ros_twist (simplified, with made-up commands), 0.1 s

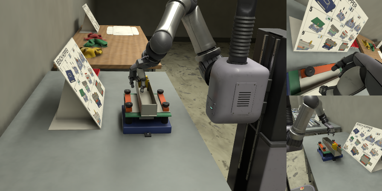R 388 -45 170, 0 0 -100, 55 -83 0, 25, tips 12 13 104, 13 65 105, 5 37 62, -8 34 55. Base. Camera 475 885 522, -11 -92 -38, -99 10 4

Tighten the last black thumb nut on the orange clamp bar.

twist: {linear: {x: -0.173, y: -0.054, z: 0.128}, angular: {x: 0.01, y: -0.01, z: 0.60}}
gripper: {position: 0.026}
thumb: {thumb_x: 0.000, thumb_y: 0.000, thumb_z: 0.000}
index: {index_x: 0.000, index_y: 0.000, index_z: 0.000}
middle: {middle_x: 0.000, middle_y: 0.000, middle_z: 0.000}
ring: {ring_x: 0.000, ring_y: 0.000, ring_z: 0.000}
cmd_vel: {linear: {x: 0.000, y: 0.000}, angular: {z: 0.00}}
